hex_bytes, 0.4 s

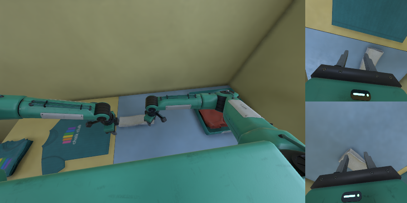R -5 650 328, -1 100 0, -54 0 -84, 49. L -239 621 259, 0 100 1, -20 -1 98, 50. Base. Head -8 52. Camera 728, 0 79 61, 100 0 0

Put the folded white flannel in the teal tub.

7AF7337EB7FD807B8686E8D97DD6C57F981478784E800800800800800
